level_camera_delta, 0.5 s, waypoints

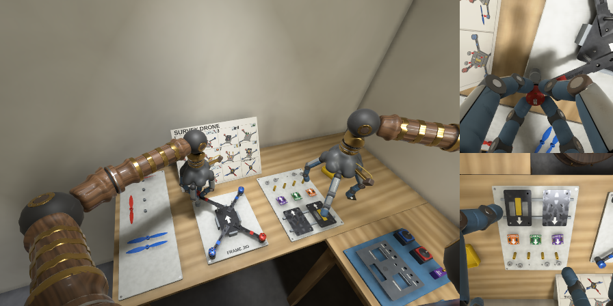R 402 622 521, 0 100 0, -90 0 43, 131, tips 0 -75 179, 146 0 157, 0 75 179, -146 0 157. L -93 760 569, -1 100 -1, 99 1 -14, 22, tips 0 18 178, 20 0 178, 0 -23 178, -21 0 178. Base. Camera 852, 4 68 74, 100 -6 0

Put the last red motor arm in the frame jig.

R500500500500500500501t500499499i500500500m500500500r500500500 L500520499500500500485t500487492i477501486m500522488r522498487 B500500500
